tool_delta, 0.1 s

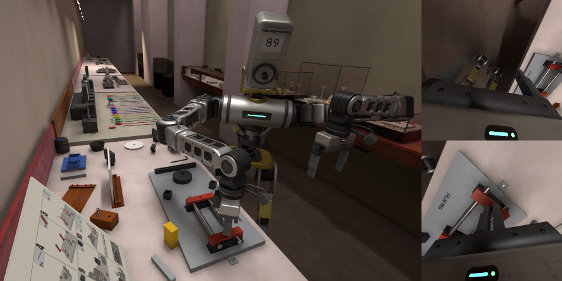R 77 462 484, 0 100 0, -15 0 -99, 7. L 377 323 606, 0 100 0, -91 0 -41, 110. Base. Camera 1354, 3 38 92, 100 -7 0

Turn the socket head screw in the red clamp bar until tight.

R498500501500499561493 L500500500 B500500500
